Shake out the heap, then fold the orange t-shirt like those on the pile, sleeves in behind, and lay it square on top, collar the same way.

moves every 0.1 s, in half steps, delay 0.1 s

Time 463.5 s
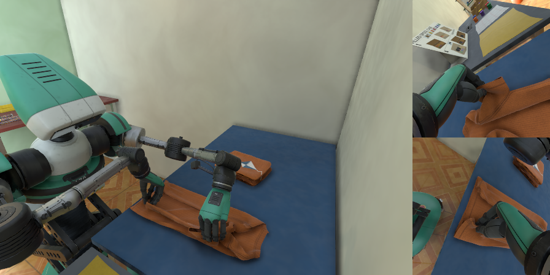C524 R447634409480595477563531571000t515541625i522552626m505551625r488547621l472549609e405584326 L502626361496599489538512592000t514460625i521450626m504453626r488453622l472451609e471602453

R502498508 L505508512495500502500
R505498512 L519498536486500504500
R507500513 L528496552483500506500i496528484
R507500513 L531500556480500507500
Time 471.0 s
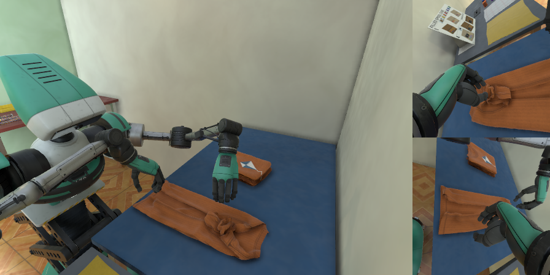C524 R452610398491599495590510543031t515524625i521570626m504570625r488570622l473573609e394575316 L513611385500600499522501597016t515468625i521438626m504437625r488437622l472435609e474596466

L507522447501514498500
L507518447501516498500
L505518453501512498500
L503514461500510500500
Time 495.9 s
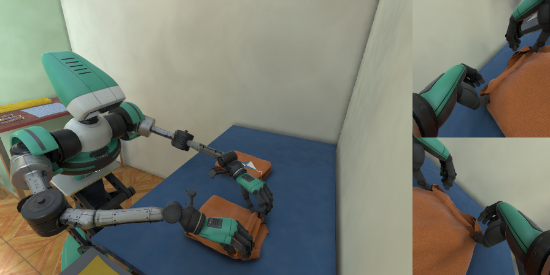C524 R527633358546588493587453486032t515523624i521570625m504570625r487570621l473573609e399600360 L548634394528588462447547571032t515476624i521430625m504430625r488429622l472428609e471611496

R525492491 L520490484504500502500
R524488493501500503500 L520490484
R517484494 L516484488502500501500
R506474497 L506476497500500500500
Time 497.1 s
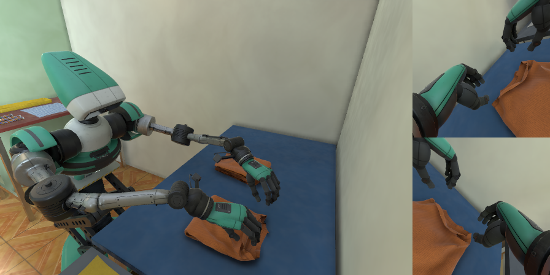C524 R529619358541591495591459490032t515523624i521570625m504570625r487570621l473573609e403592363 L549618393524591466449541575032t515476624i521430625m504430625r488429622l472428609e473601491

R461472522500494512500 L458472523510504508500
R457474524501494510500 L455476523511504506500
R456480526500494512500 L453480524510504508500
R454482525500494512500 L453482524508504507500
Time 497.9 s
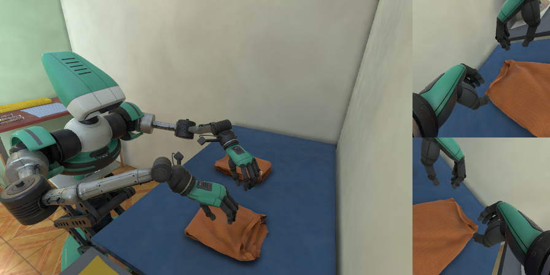C524 R511610368525597499597475497032t515523624i521570625m504570625r487570621l473573609e393586354 L531611403513597478450526583032t515476624i521430625m504430625r488429622l472428609e475599504

R463504521499492513500 L462502520512506507500
R464506519499492513500 L463506518512506507500
R464508519499492513500 L464510516510506508500
R465512517499492513500 L465512517511504506500
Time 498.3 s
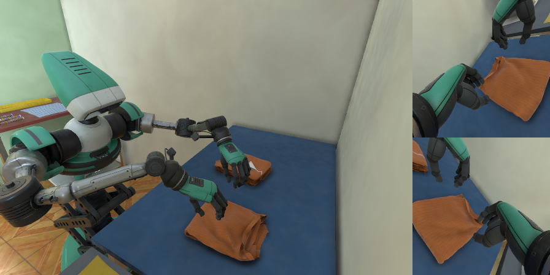C524 R504611372518598500598482502032t515523624i521570625m504570625r487570621l473573609e391586352 L524611407509598485452518586032t515476624i521430625m504430625r488429622l472428609e475599506

R468514517500492512500 L466514516511504506500
R472514517500494512500 L470514513509504505500e500496512
R474514513500496509500 L475516512509504505500
R477514513500496509500 L478512511507504504500
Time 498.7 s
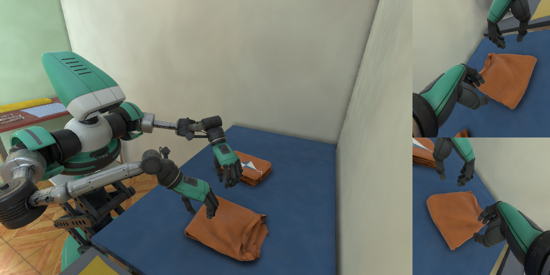C524 R497614375509600500599491507032t515523624i521570625m504570625r487570621l473573609e389586351 L516614410505600492454510588032t515476624i521430625m504430625r488429622l472428609e475599510

R481514510501496507500 L479512509506504506500
R484510509499496506500 L483510506
R487508507500498504500 L487510507504502502500
R491506504501498503500 L491506504
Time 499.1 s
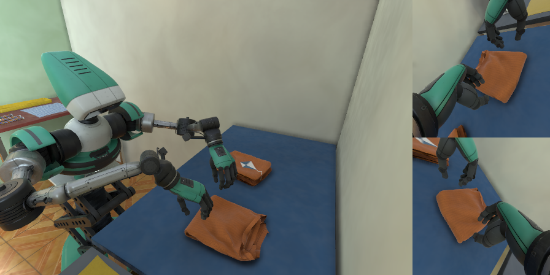C524 R493617377505600500599495509032t515523624i521570625m504570625r487570621l473573609e388586350 L513617412502600495456505590032t515476624i521430625m504430625r488429622l472428609e475600511

R494504503 L494504503
L496502503502500501500
R499500502499500502500
L500498500
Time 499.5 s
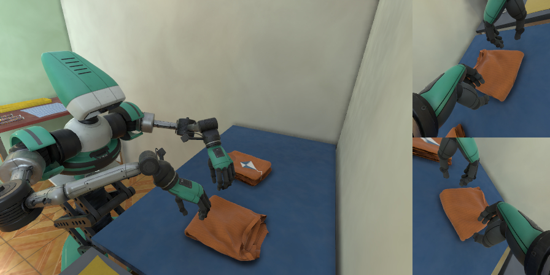C524 R492618378504600501599496510032t515523624i521570625m504570625r487570621l473573609e387587350 L512618413502600497457504590032t515476624i521430625m504430625r488429622l472428609e475600511

hold
hold
R497502501503502499500t500497500i500503500m500504500r500504500l500504500 L497502501499498502500t500503500i500497500m500497500r500497500l500497500
R496506503503506499500 L496508503498494504500t500504500l500496500
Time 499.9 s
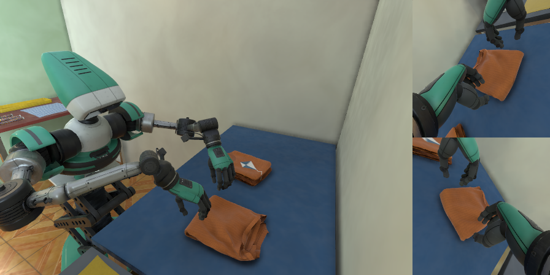C524 R492618378503600500599497510032t515523624i521570625m504570625r487570621l473573609e387586350 L512618413502600497457504590032t515476624i521430625m504430625r488429622l472428609e475600511

R495514504506510501500 L494516503497490505500r500497500
R494522506508514502500i500501500 L490520501496486507500m500499500
R493526505511518501500 L487524502497482510500
R492526507511518501500 L486528504496480511500
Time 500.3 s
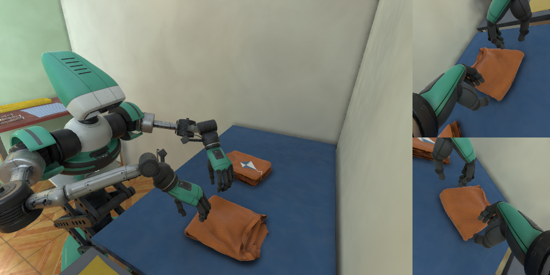C524 R491621379503600505600497502038t515521624i521573625m504574625r487574621l473576609e386588349 L510621413498600495450504586038t515480624i521427625m504427625r488426622l472424609e475603513

R492526507512518502500 L486528504494482511500
R493528508512518502500 L488528505494482511500
R493528508511518501500 L489526503495482509500
R493524505509518500500 L487524502497484510500
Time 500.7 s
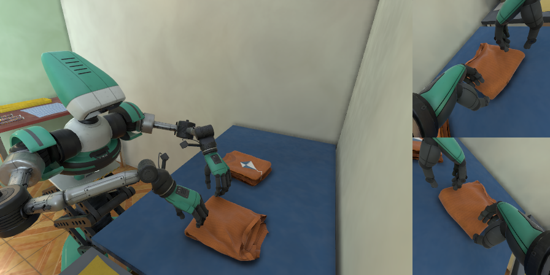C524 R490627381503599513599499489038t515520624i521573625m504574625r487574621l473576609e385591348 L507627414491599491438502579038t515480624i521427625m504427625r488426622l472424609e474606516

R493518505508514502500 L490518501498488508500
R496512503506508501500 L494512503497492505500
L497506501499496502500
L499500502500498500500
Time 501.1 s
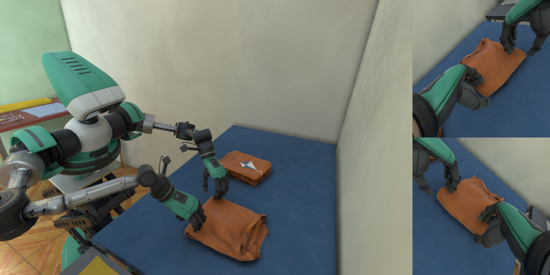C524 R489630382503598517598500481038t515520624i521573625m504574625r487574621l473576609e384592348 L506630414487598488433500574038t515480624i521427625m504427625r488426622l472424609e473608517

hold
hold
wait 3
R499502502 L500502500
R499506502 L500506500
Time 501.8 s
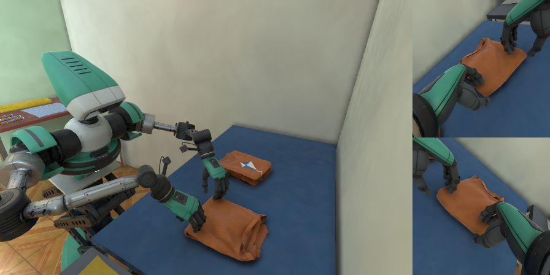C524 R489630382503598517598500481038t515520624i521573625m504574625r487574621l473576609e384592348 L506630414487598488432500573038t515480624i521427625m504427625r488426622l472424609e473608517

R500512500 L501512498
R501516498 L501516498
R501518498 L501520498
R500520500 L501520498
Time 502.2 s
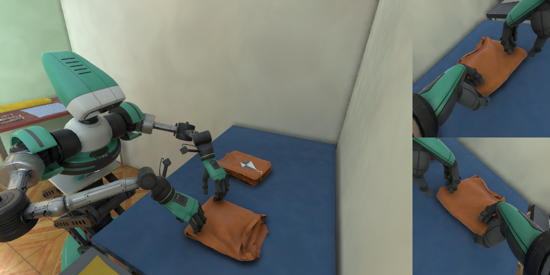C524 R489632382503598517598500481038t515520624i521573625m504574625r487574621l473576609e384593348 L506632414487598488432500573038t515480624i521427625m504427625r488426622l472424609e473609517

R500520500 L501520498
R500522500 L501520498
R500520500 L500520500
R500518500 L500518500
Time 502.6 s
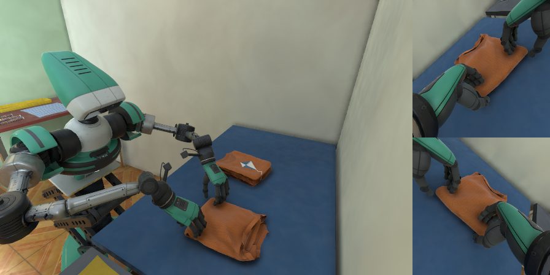C524 R489637382503598517598500481038t515520624i521573625m504574625r487574621l473576609e384595348 L506637414487598488432500574038t515480624i521427625m504427625r488426622l472424609e472611517

R500514500 L500514500e501498503
R500512500m500500501e500496500 L500512500
Re500496500
hold
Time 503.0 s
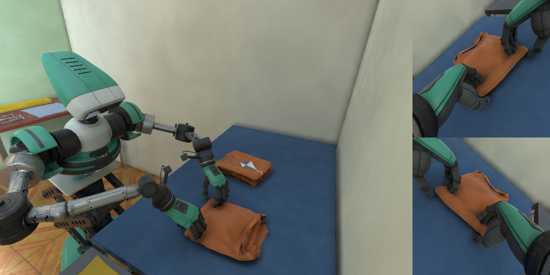C524 R489639382504598517598499481038t515520624i521573625m504573625r487574621l473576609e383595348 L506639413488598488432501574038t515480624i521427625m504427625r488426622l472424609e472610518

Rm500501501 Lm500498501
Li500499500
Ri500501500m500502501
Rm500502502r501501501
Rt500504500i500496500m500496501r500496500l500495500 L503508499t500496500i500504500m500503501r500505500l500506500
R503508499r500495500 L504508497
Ri500496500m500495500r500495500l500495500 Lt500496500i500504500m500504500r500506500l500505500
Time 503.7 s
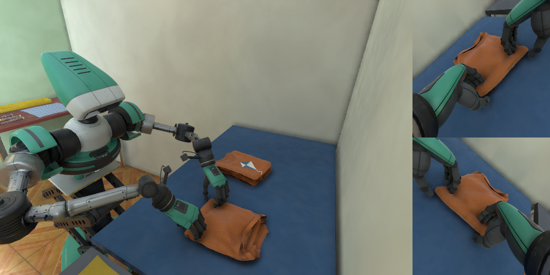C524 R489639381505599517598499481034t515522624i521572625m504571625r488572622l473574609e383595348 L506639413488598487432501574035t515478624i521429625m504429625r488428622l472427609e472610517

R503508499t500503500i500496500m500495500r500495500l500495500 L502508496t500496500i500504500m500504500r500506500l500505500
R503508499i500496500m500496500r500495500l500495500 L504508497i500504500r500506500l500505500
R503508499501502503500t500503500i500496500m500496500r500495500l500495500 L504508497t500496500i500504500m500503501r500506500l500505500
R503508499t500503500i500496500m500496500r500495500l500495500 L504506497t500496500i500504500m500503501r500506500l500505500
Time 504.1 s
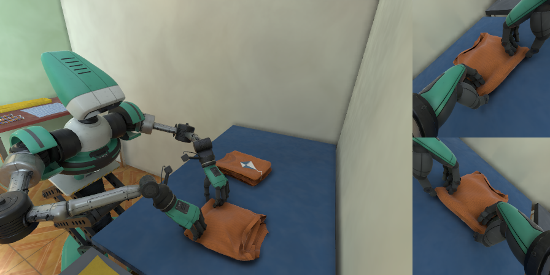C524 R490639381504598517598499481026t515525624i521567625m504566625r488566622l472567609e384595348 L507639413488598487432501574026t515474624i521433625m504433624r488436622l472434609e472610516

R503508499t500503500i500495500r500495500l500495500 Lt500496500i500504500r500506500l500505500
R504508500t500504500i500495500m500497501r500495500l500495500 L502506496t500496500i500505500m499503501r500506500l500505500
R503508499i500495500m500497501r500495500l500495500 L502508496t499496500i500505500m499503501r500506500l500505500
R503508499t500504500i500495500m500497501r500495500l500495500 L504508497t499495500i500505500m500503501r500506500l500505500
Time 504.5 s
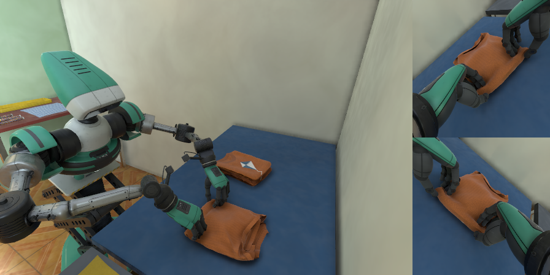C524 R491639381504599517598499480020t515528624i521562625m504563624r488561622l472562609e385595349 L508639412488598487432501574020t516471624i521437625m504436625r488442622l472439609e472610516

R504508497t500505500i500495500m500496501r500495500l500495500 L504508497t500495500i500505500m500504501r500506499l500505500
R505508498i500494500m500496500r500494500l500495500 L504508497t500494500i500506500m500504501r500506499l500505500
Rt499505500i500494500m500495500r500494500l500495500 L504508497t500494500i500506500m500504501r500505500l500505500
R503508499t499506500i500493500m500495500r500494500l500495500 Lt500493499i500507499m500505500l501505500
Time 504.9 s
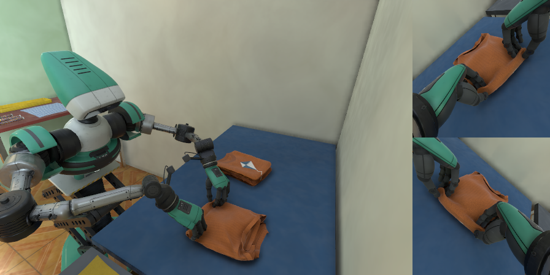C524 R492638381504598517598499480011t516531625i521556626m504558625r487555622l472555609e386595349 L508639411488598487432501574010t515467625i521443626m504441625r488451621l472446609e473610515

Rt499507500i500493499r500494500l500495500 Lt500492499i500508499m500505500l501504500
Ri500493498m500496500r500495499 Lt500496499i500508499m500505500
Rt499503499m500496500 L500508500t500494499i499504499m500501500r500499500l500499500
Rm500496500 Lt502476492i498512495m500505498r500500499l500501500
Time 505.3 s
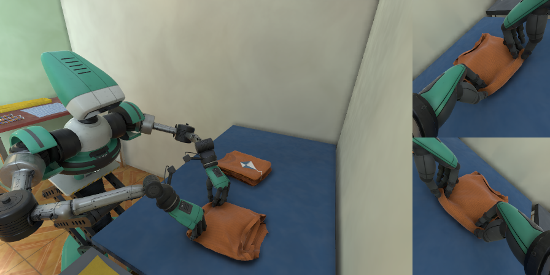C524 R493638381504598517598499480005t516532626i522551626m504554625r487549622l472549609e386595350 L509638411488598487432501574006t515467626i522447626m504445626r488453622l473451609e473610514

Rm500495500 Lt504459481i497521490m500509495
Rt500515496i499496498m500499499 Lt507450470i497528485m501513493l500501500
Rt502533488i498487495m500495497
Rt505546476i497479489m501491494 Lr500500501
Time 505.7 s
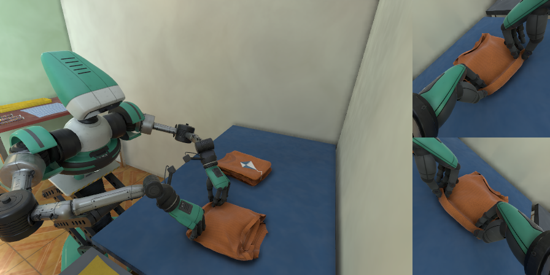C524 R493638381504598517598499480003t516532625i522550625m504552625r487548622l472549609e386595350 L509639411488598488432501574002t515463625i522447626m504445625r488453621l473451609e473610514

Rt505548471i496474486m501488493 Lm500514494
Rt505547471m500487493
Ri496473485 Li496530485
Rm496488494 Lt507453471m501515493
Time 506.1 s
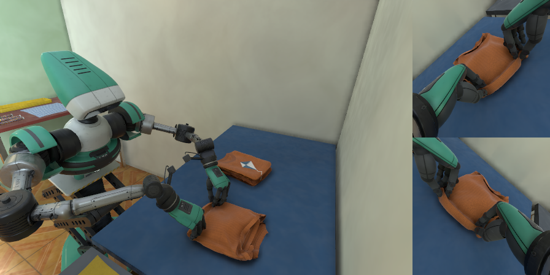C524 R492638381504598517598499480000t518537625i522551626m509552625r487547621l472549609e386595349 L508638411488598488432501574002t515462625i522446627m504444626r488453622l473451609e473610514

hold
Li496530484
Ri496471485 Lt506452470
hold
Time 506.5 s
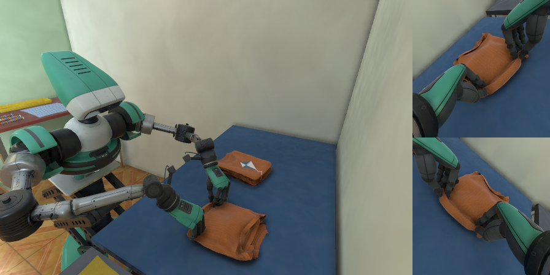C524 R492638381504598517598499480000t516538624i522552626m502550624r487547621l472549609e386595350 L509638411488598488432501573001t516461625i522446627m505444626r488453622l473451609e473610514

Li496531484
Rm503490495
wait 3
R499506497 L500508500
R499504497 L502504501
R502498496 L503498499
R502490496t506545472 L505492498502498501500
R503482495500502500500 L507482499
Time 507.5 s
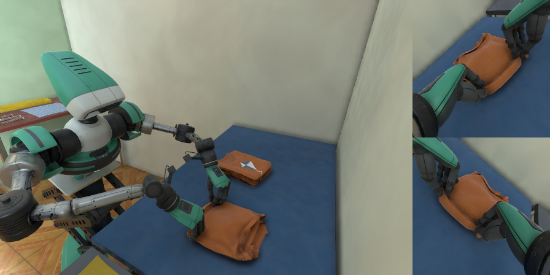C524 R493638381503598517598500480000t516538624i522552626m502549624r487547621l472549609e386594350 L509638411488599488432500573001t516461625i522446627m505444626r488453622l473451609e473610514

R501474494m503490494 L507474499500498500500
R503466495500502500500 L507466499500498500500m500516492
R503460495500502500500 L507458499500498500500
R503452495500504500500 L507452499500496500500
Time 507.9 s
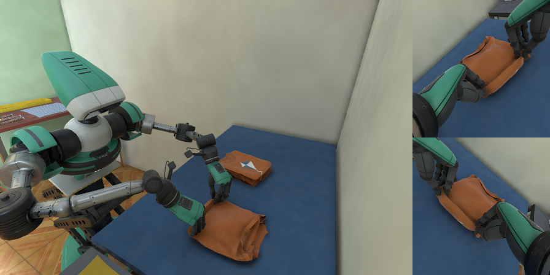C524 R493632379504598517598500479000t516539624i522552626m502549624r487547621l472549609e387592350 L511631411488599488431500572001t515461625i522446627m501445626r488453622l473451609e474607512

R502448496500504500500 L504448500
R500444500 L504444502
R500440500 L501440503
R499436502 L498436504
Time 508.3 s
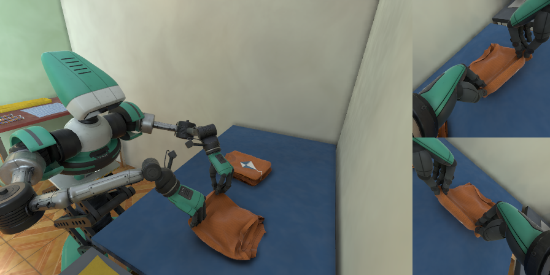C524 R494621379504598517597500477000t516539624i522552626m502549624r487547621l472549609e388588350 L512621411488599488430500571000t515461625i522446627m500445626r488453622l473451609e475603510

R497436501 L498434504
R498436504 L498436504
R498436504 L498438504e505466491
R497440505 L495440504
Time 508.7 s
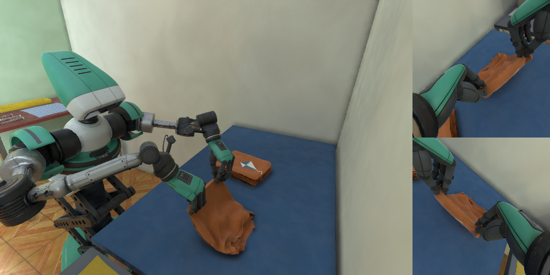C524 R493609380504598517597500477000t516539624i522552626m502549624r487547621l472549609e389584351 L511609411488599488430500571000t515461625i522446627m500445626r488453622l473451609e475599508

R494442506 L496440507
R492440511 L492440511
R484440516 L484440516
R479440522 L479440522
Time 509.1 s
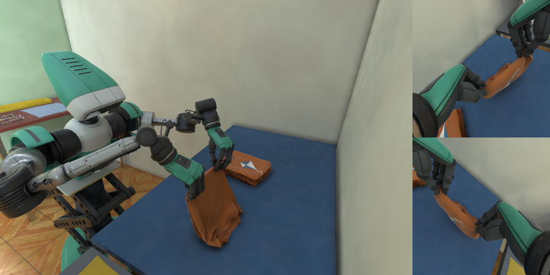C524 R492598381504598517597500477000t516539624i522552626m502549624r487547621l472549609e390579353 L510598413488599488430500571000t515461625i522446627m500445626r488453622l473451609e476592507

R478444524 L476444523
R484464516 L483464518
hold
hold
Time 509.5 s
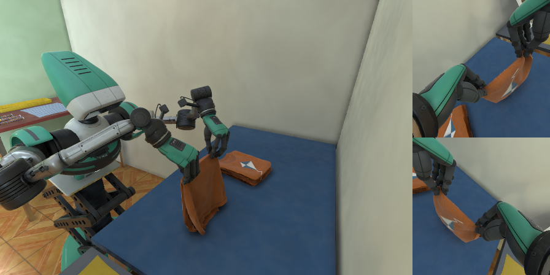C524 R489588385504598517597500477000t516539624i522552626m502549624r487547621l472549609e390574353 L506588417488599488430500571000t515461625i522446627m500445626r488453622l473451609e476588508

hold
hold
R497498501
hold
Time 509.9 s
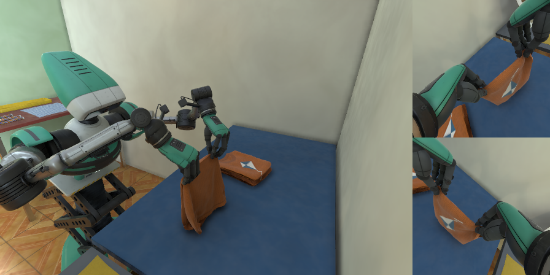C524 R489589385504598517597500477000t516539624i522552626m502549624r487547621l472549609e390574353 L507589417488599488430500571000t515461625i522446627m500445626r488453622l473451609e476588508

hold
hold
hold
hold
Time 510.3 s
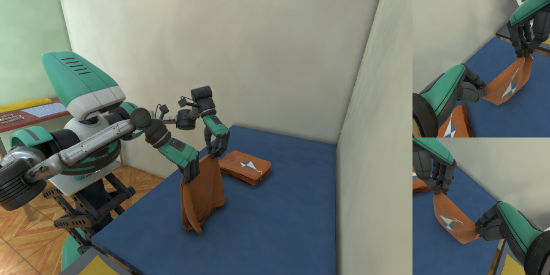C524 R489589385504598517597500477000t516539624i522552626m502549624r487547621l472549609e390574353 L507589417488599488430500571000t515461625i522446627m500445626r488453622l473451609e476588508

hold
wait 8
R496496503 L496496503
R488480514 L486480513
R475462525 L475462525
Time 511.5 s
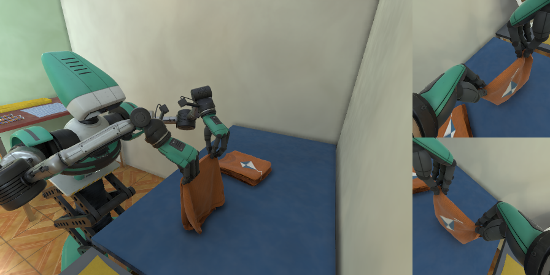C524 R488588386504598517597500477000t516539624i522552626m502549624r487547621l472549609e389574353 L506588417488599488430500571000t515461625i522446627m500445626r488453622l473451609e476588509

R467454535 L469454535
R465460535 L466460536
R467470535 L466468536499498502500e498486529
R469474535 L469474535
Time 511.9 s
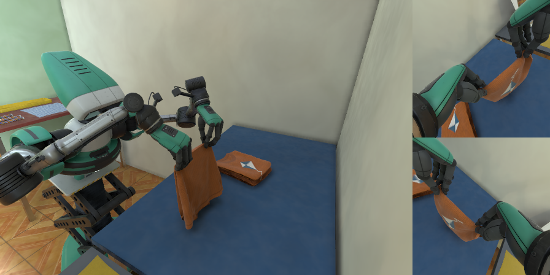C524 R482580393505598517597499477000t516539624i522552626m502549624r487547621l472549609e388570354 L500580424488599488429500571000t515461625i522446627m500445626r488453622l473451609e476585513

R467476539499502502500e492478502 L467476539
R465474543 L464476540
R463476543500502500500 L463476543500498500500
R462480545502502501500 L462480545
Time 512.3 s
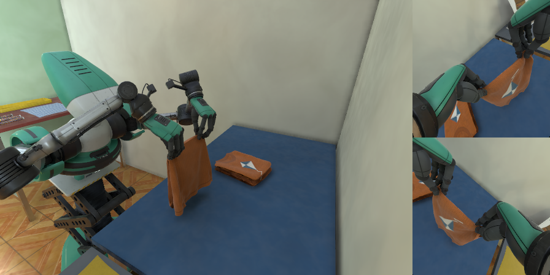C524 R475575401504599516597500476000t516539624i522552626m502549624r487547621l472549609e387566354 L493575432488598487429501570000t515461625i522446627m500445626r488453622l473451609e475584519

R464484544 L463484546
R466486545 L466486545502498501500
R468490542500500500500 L468488542
R470492538500502500500 L471492536
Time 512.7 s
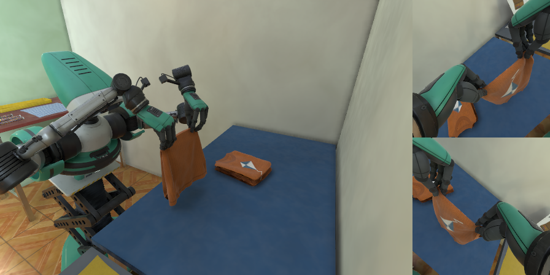C524 R469572409504598517597500475000t516539624i522552626m502549624r487547621l472549609e386563355 L486572441488598487428500569000t515461625i522446627m500445626r488453622l473451609e474584526

R473494533 L475494532e490492535
R477494529 L477496529e486484542
R480498523 L482496524500498500500
R485498519 L485498519
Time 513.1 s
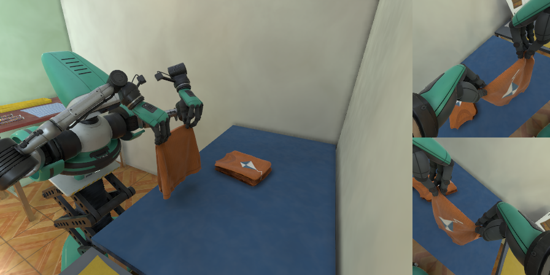C524 R464572415505598517597500474000t516539624i522552626m502549624r487547621l472549609e386562356 L482572447488598487428500569000t515461625i522446627m500445626r488453622l473451609e472583531

R491500513 L489500512
R496498507 L494500506
L498498504
R497498501 L499498502
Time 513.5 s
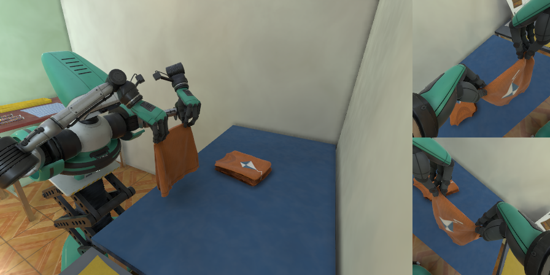C524 R463572417505598517597500474000t516539624i522552626m502549624r487547621l472549609e387561356 L480572449488598487427500568000t515461625i522446627m500445626r488453622l473451609e471582534

hold
hold
hold
hold
